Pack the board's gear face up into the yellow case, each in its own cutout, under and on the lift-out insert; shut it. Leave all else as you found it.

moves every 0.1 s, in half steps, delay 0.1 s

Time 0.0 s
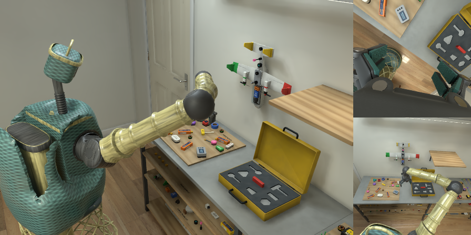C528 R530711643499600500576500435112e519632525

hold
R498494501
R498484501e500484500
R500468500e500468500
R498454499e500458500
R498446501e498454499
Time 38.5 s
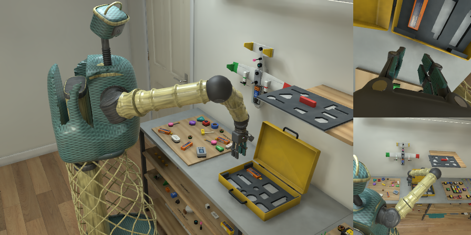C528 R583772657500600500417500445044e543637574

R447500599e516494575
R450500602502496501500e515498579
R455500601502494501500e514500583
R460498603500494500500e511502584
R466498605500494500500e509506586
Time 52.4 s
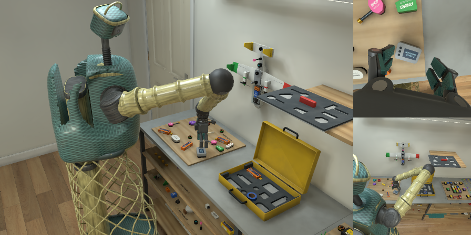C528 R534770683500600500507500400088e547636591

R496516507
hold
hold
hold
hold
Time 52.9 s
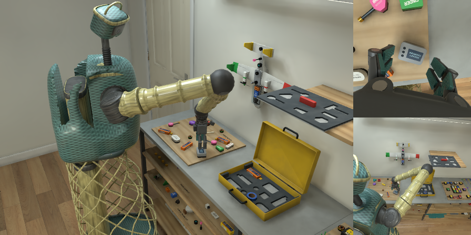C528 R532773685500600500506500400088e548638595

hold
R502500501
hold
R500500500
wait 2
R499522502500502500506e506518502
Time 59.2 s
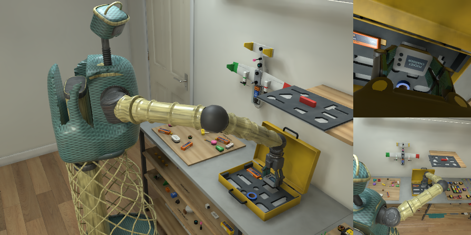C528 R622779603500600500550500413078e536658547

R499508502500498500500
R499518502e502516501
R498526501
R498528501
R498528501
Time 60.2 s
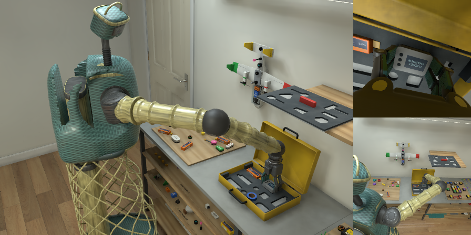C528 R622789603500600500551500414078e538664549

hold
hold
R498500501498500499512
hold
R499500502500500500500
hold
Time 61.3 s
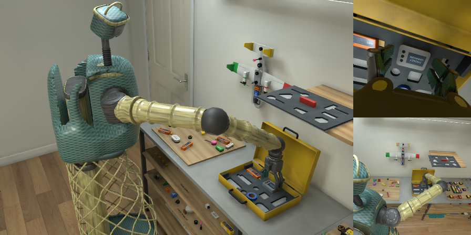C528 R620781605500600500551500414090e536660546

R462456539
R449466556e494466500
R439474570e498472506
R432484578e503474513
R432492587e509478526
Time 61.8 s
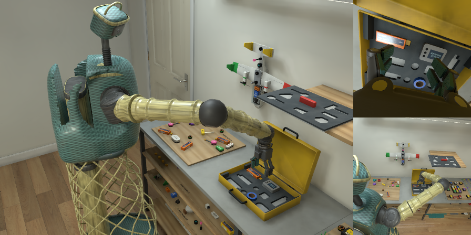C528 R608772618501600500551500414090e534652546

R435496592e515482535
R438496595e519484543
R442498596502502501500e521484550
R445500599e525488559
R450500602e527492566
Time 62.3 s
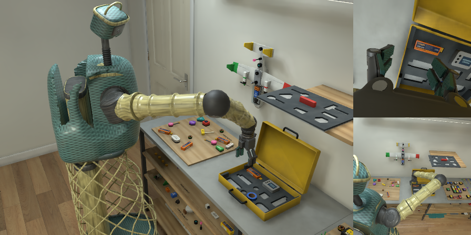C528 R591772642500600500550500413090e538646556

R454500603e527494572
R458500604e526496576
R460500605e525498580
R464500606e524500584
R469498610e522502585
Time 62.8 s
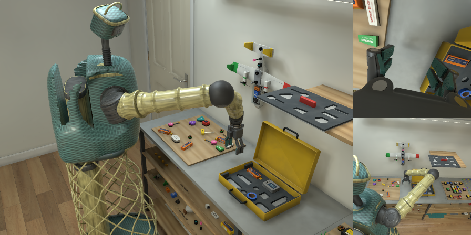C528 R579772670500600500550500413090e545644576

R473498611e519504588
R477500610e516506590
R482500609e514510591
R485498610500502500500e511512594
R487498613e507516593
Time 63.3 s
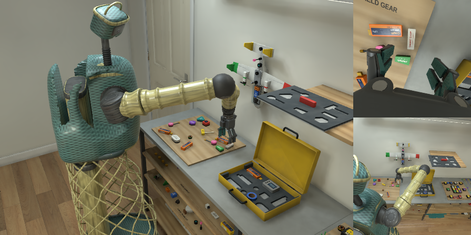C528 R573772700500600500550500413090e550645601

R489500611e503518590
R494500610e500522594
R498500610e497522593
R498502603e494524588
R500500594e493526577
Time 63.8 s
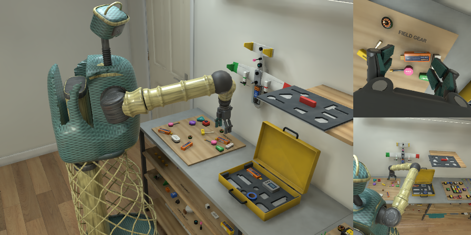C528 R571772730499600499549500413090e551651627

R503500584e491524570
R505502572e490522557
R504502559e491520547
R503504547
R503502534
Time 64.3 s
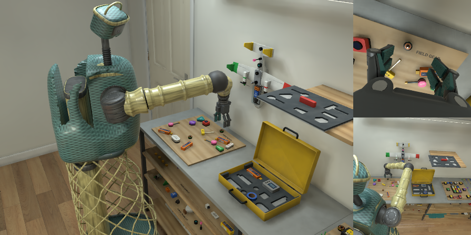C528 R572772750499600499549500413090e549658645

R502502523
R500504515
hold
R502500501
hold
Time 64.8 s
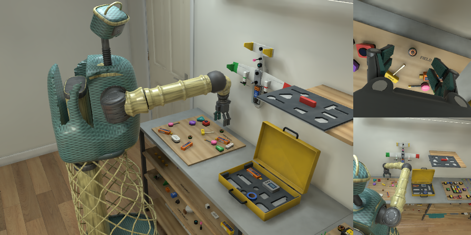C528 R572773754500600500549500413090e547660651

hold
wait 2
R501500498
hold
hold
R500500500
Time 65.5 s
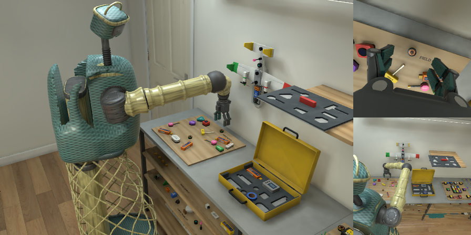C528 R573773754500600500549500413090e548660651

hold
R500504500500502500460
R500522500500502500460
R498542501500500500460e502532509
R498554501500500500472e502540509
R500554500501500498500e500534506
R500542500
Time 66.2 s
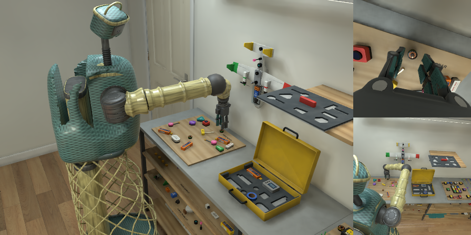C528 R573783754500600500549500413045e548667653

R500528500
R498514499
hold
hold
hold
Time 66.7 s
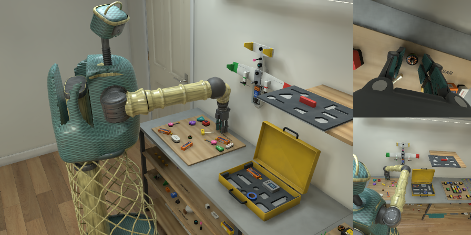C528 R573788754500600500549500413045e548669653

hold
R499500502500500500460
R499500502500500500460
R500500500500500500460
R500498500500500500473
hold
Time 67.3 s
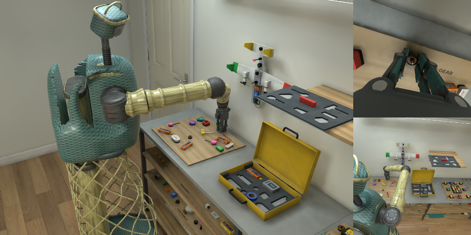C528 R573788754500600500549500413026e548669654

hold
hold
hold
R499488498
R499470496
R500456485
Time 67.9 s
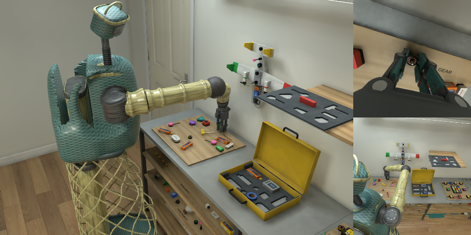C528 R573786754500600500549500413025e548668653

R499454468e509466461
R500460448
R499468429
R500474411e513460416
R500482398e513466404
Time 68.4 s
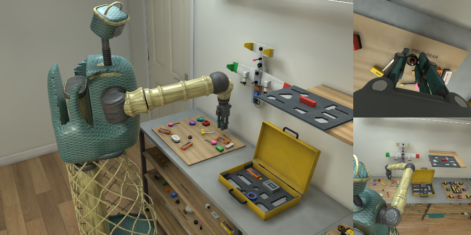C528 R572776741501600500549500413025e550658642

R503490388499498502500e509470401
R505494387e506474406
R507498388e502476405
R509498388e499480408
R509500386e496484405
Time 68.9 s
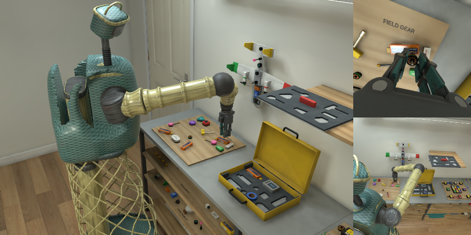C528 R573773711501600501549500413025e552649616

R512500385e492486404
R516500386e488488403
R515500388e485492406
R517500390e482494410
R520498391e479494413
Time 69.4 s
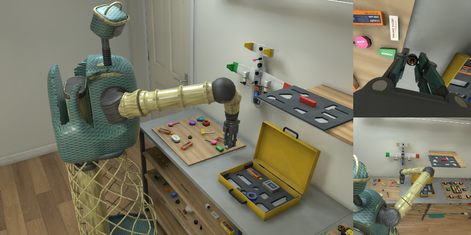C528 R577774681500600501550500413025e549646590

R522500392e476496414
R523500390e474500416
R525500391e470502415
R527498391e469506418
R531500392e468508422
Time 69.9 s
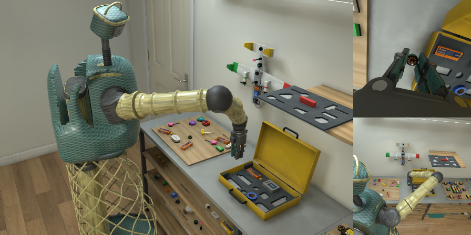C528 R584774651500600501550501413025e542645565

R532500393498498499500e467510426
R534500395
R535500400
R535502406e471512448
R532504416e477520456
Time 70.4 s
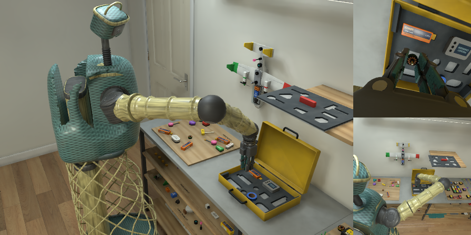C528 R593774623500600501550500414025e533647546

R529508427e481514465
R525508441e488512478
R522512452e490512483
R515514463e495514488
R511516474
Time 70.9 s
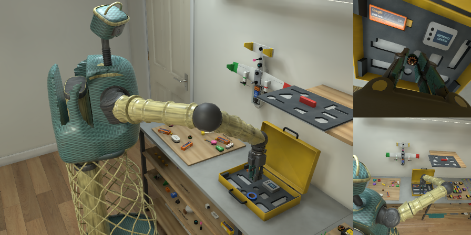C528 R600777605500600500550500414025e528651537

R506518485
R504516493
hold
hold
hold
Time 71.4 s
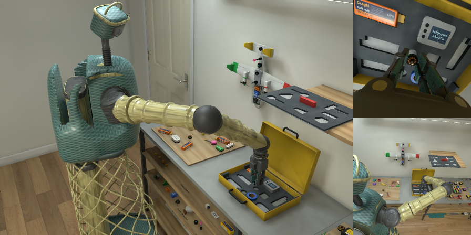C528 R602780602501600500550500414025e528654536

hold
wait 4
R499508502
R499518502
R499522502
R499522502
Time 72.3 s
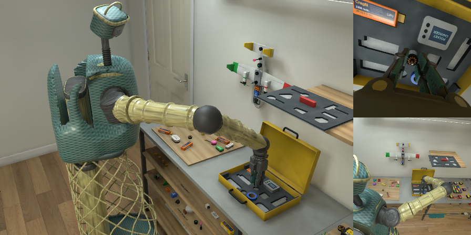C528 R602782602500600500550500414025e529654537

R499524502
R499522502e505516504
R499516502
R498512499
hold
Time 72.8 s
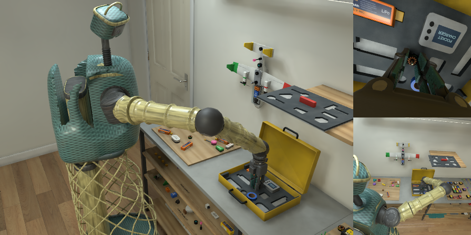C528 R602788603500600500550500414025e530658538

R499500502
hold
hold
R498500501499500502517
hold
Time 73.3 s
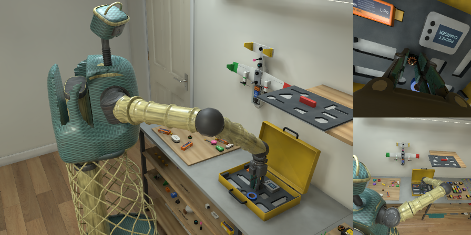C528 R602789603501600500550500414025e531658539

R500498500
R500498500
hold
hold
R499476502500500500516
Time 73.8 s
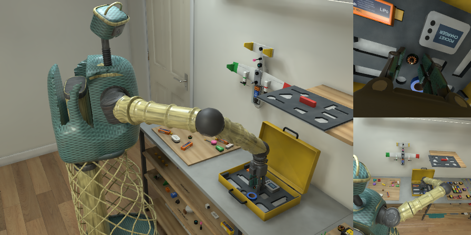C528 R602789602500600500550500414042e531658539

R498452506
R495434517e485468487
R489432530e488468492
R484438548e498468508
R481448565500498500500e507468521
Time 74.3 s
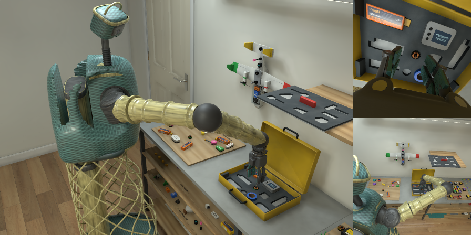C528 R600774608500600500550500414058e528650538

R476460585e517472536
R473472596500498500500e524476546
R469484603e530482556
R468492607500498500500e533482566
R468496607e534488570
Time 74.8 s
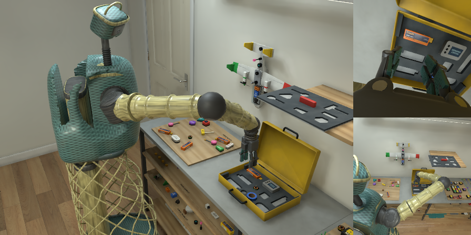C528 R593767631500600500552500414058e533645547

R469498610e534492572
R469500610502498501500e533498574
R467500609e530496577
R468500607500498500500e528496579
R468498607500498500500e527498582
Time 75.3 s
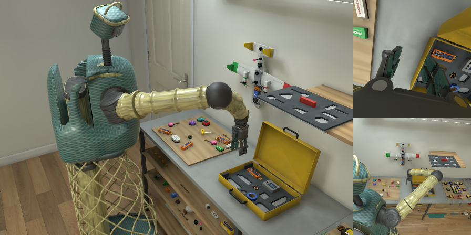C528 R584767660500600500553500415058e542642567

R468498607e524498584
R468498607502498501500e521500587
R468500607e519504588
R468500607502498501500e515506585
R468500607e513506587
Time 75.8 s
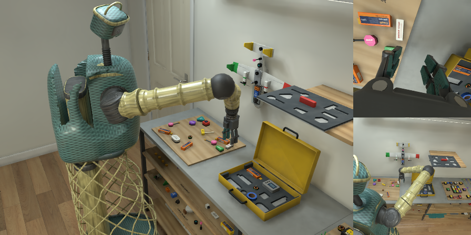C528 R576767689500600500554500416058e548642591

R468500607501498498500e509506592
R468498607e505506591
R466500605500498500500e503510586
R468498605502498501500e500512587
R468500607e497516591
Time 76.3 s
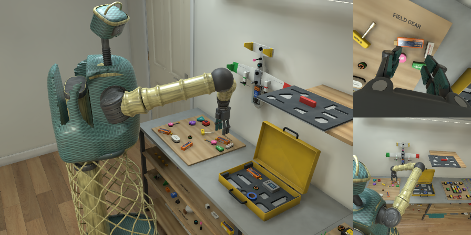C528 R567767717500600499556500417058e550644616

R468500607500498500500e493516591
R466500607e489516590
R468498607502498499500e486514587
R468498607502498499500e483520589
R469502601e481526588
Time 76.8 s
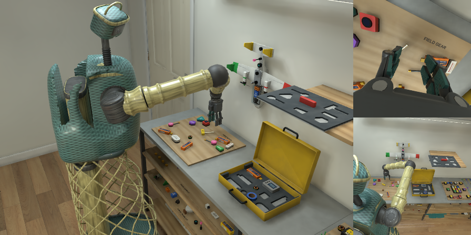C528 R558767746500600500557500418058e548648641

R470504598500498500500e478526583
R472504590e476522576
R473506580502498499500e477520566
R479508567e480522557
R484510556e483524545
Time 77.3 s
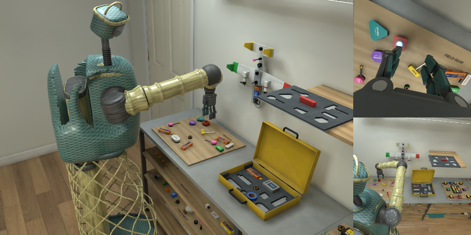C528 R551768771500600500558500419058e542655663

R486514544
R489516532
R494516521
R496516513
hold
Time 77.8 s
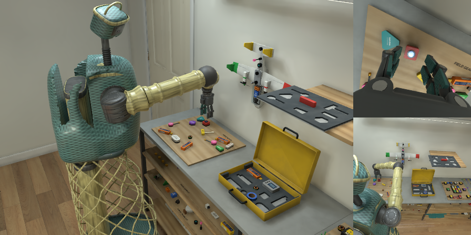C528 R548772780500600500558500419058e538660673

R498504501
hold
hold
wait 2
R502500499
hold
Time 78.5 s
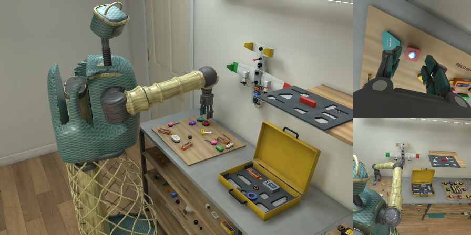C528 R548773781500600500558500419058e538661674

hold
hold
R497522497500496500500
R495542496500494500500
R497550497e501534504
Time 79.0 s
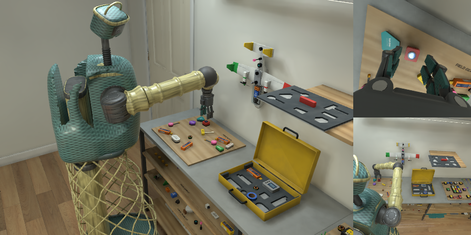C528 R548775780500600500559500419058e538662674

R501546498500498500500e500534506
R500536500e499526504
R500522500e499516504
R498512499e499508502
Re499502502
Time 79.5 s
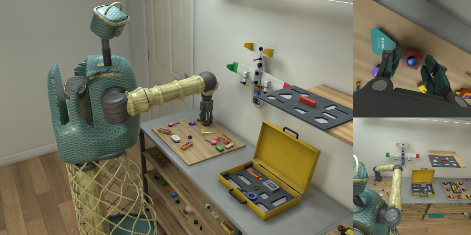C528 R548786780500600500561500421058e538669675

hold
hold
R500500500500500500460
R500498500500500500460
R500498500500500500460
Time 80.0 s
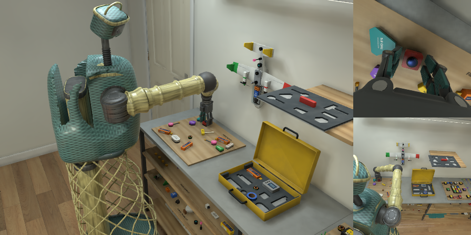C528 R547786780500600500561500421049e538670675

R500500500498500499460
R500496500
R499478498500500500500
R502460492
R506454479e513468468
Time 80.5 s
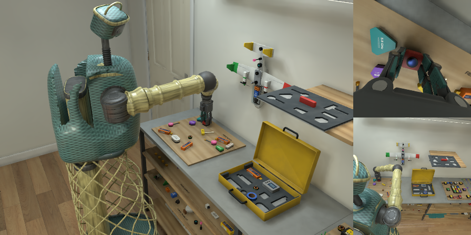C528 R547785780500600500561500421041e538668675

R513456462
R518464443
R525470426500502500500e526460430
R529480411e530468417
R533486399499502502500e529470413
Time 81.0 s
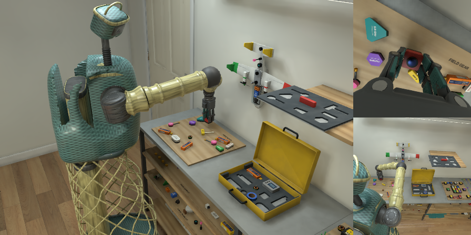C528 R551774768501600500560500420041e543658663

R534492395e525472411
R534496395498502501500e521476410
R534498393498502499500e519482412
R534500393500502500500e515482409
R534500393499502502500e511482410
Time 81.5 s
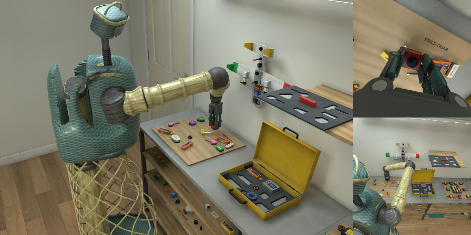C528 R560772740501600500559500419041e549651638

R535500391498504501500e509486411
R532500393e505486410
R533498397e502488413
R533498397500502500500e498490410
R534498395e495490413
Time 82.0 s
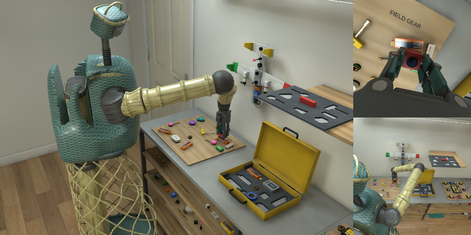C528 R571772708500600500557500418041e551646608

R534500393498502499500e492494410
R534500393498502499500e490496412
R534500393e487496415
R534498395499502502500e484498417
R534498395e480498415
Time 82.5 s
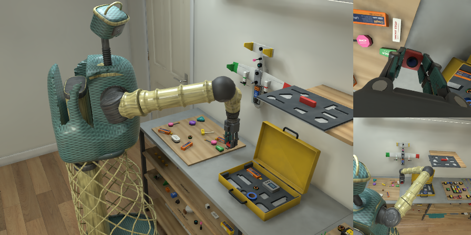C528 R579772682500600500556500417041e549645589

R532500393498504499500e478500417
R532500395e475502418
R534498395e474502424
R534498395500502500500e473502428
R534498395e471506427
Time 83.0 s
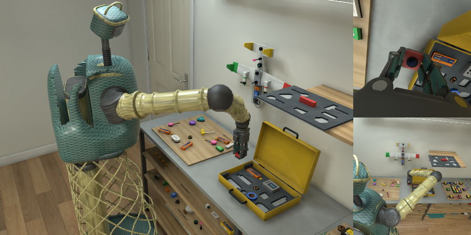C528 R588772654500600500554500416041e543645566

R534500393498502499500e470512429
R532502393498502499500
R531500397500502500500
R533498397500502500500e470512444
R533498399498502499500e470514446
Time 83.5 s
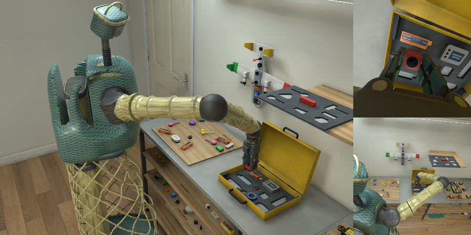C528 R598772625500600501553501415041e534647548

R530500400498504499500e472512453
R528504410e476514460
R526506422e480514467
R520508435e484514475
R518508445e488510482
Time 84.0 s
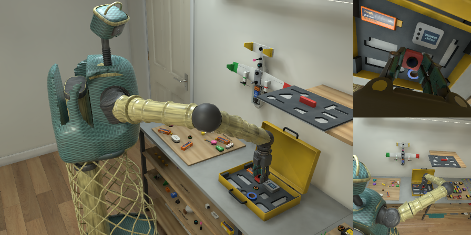C528 R607773598500600501551500414041e526652534

R512512458e493512488
R509514469e498512493
R506516479e499512496
R503514488
R501510496
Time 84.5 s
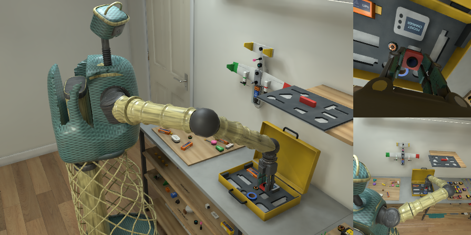C528 R610777588500600500551500414041e525655532

hold
R499498502
hold
R499498502500502500500
hold
R499504502
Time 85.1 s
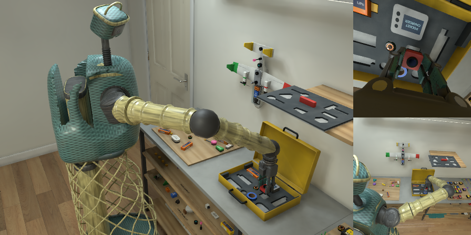C528 R610778588500600500550500414041e525656532

R499512502
R499520502
R499526502
R499528502
R499526502
